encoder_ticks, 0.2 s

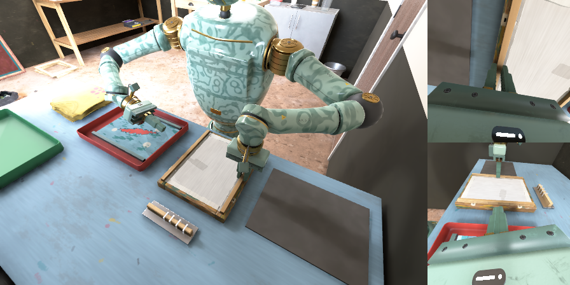R joints 75 51 -76 111 139 -41 109, 477 -39 901, 0 94 -34, 96 10 28, 0. L joints 93 61 -85 116 118 -108 90, 471 279 844, 1 0 -100, 1 -100 0, 11. Torso joints 213. Base. Camera 861 386 1349, -64 -35 -68, -51 86 3
2905,2624,1179,3310,3625,1580,3292,0,3111,2739,1086,3372,3386,823,3076,11,213,0,0,2048

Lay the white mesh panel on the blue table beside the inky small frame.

2906,2625,1179,3311,3625,1579,3293,0,3115,2734,1082,3368,3395,816,3080,24,213,0,0,2048
